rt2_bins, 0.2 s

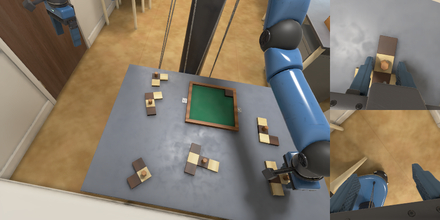R 471 -350 131, 14 -4 -99, -5 -100 4, 94. L 468 600 36, -17 31 -94, 88 48 -1, 44. Base. Camera 780 282 580, -46 -23 -86, -54 84 6

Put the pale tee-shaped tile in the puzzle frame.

0 128 128 128 128 128 128 0 127 130 123 128 128 128 135 128 128 128
